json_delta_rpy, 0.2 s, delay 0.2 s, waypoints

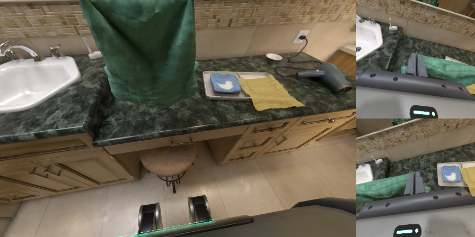R 474 -89 414, 87 3 -50, 3 -100 0, 3. L 468 120 415, 86 3 -50, 3 -100 0, 3. Base. Head -8 50. Camera 116 -11 430, 64 -9 -77, -14 -99 0

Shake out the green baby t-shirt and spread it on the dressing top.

{"right": {"position": {"x": 0.0, "y": -0.1, "z": 0.0}, "rotation": {"roll": 0.0, "pitch": 0.0, "yaw": -0.1}, "grip": 0.03}, "left": {"position": {"x": -0.8, "y": 0.1, "z": 0.2}, "rotation": {"roll": 0.0, "pitch": 0.1, "yaw": 0.0}, "grip": 0.02}, "base": {"forward": 0.0, "left": -0.1, "turn_left": 0.0}, "head": {"pan": -0.1, "tilt": 0.1}}
